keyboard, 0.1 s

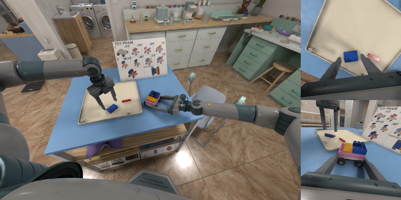R 43 558 463, -84 34 42, 45 0 89, 95. L -259 518 423, 0 100 1, 62 -1 79, 78. Base. Head 12 49. Camera 1378, 0 75 66, 100 0 0

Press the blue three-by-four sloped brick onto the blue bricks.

R> x10 L> f7
